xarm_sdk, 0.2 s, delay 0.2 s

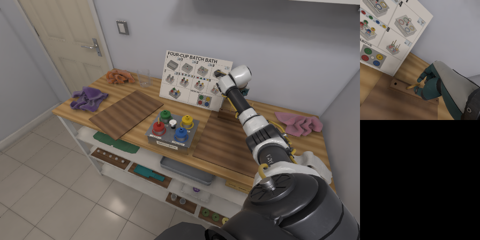R 442 -704 152, 0 0 -100, 38 -93 0, 4, tips 15 33 124, 16 61 125, 6 43 74, -10 40 65, -21 39 59. Base. Head -37 45. Camera 57 -56 695, 57 -43 -71, -60 -80 0
arm.set_servo_cartesian([442.3, -704.2, 152.0, -179.7, 0.2, 22.3])
arm.set_gripper_position(34)
arm.move_thumb(15.3, 33.0, 124.2)
arm.move_index(15.8, 60.6, 125.2)
arm.move_middle(6.2, 43.0, 73.7)
arm.move_ring(-10.1, 40.3, 65.5)
arm.move_little(-21.1, 39.1, 59.4)
base.move(0.0, 0.0, 0.0)
head.move(-37.1, 44.6)

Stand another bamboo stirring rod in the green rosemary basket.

arm.set_servo_cartesian([441.7, -704.9, 150.1, -179.8, 0.2, 22.2])
arm.set_gripper_position(0)
arm.move_thumb(15.2, 37.3, 124.5)
arm.move_index(15.8, 56.8, 125.5)
arm.move_middle(5.7, 43.1, 74.1)
arm.move_ring(-10.2, 40.8, 65.4)
arm.move_little(-21.5, 38.7, 59.9)
base.move(0.1, 0.0, 0.0)
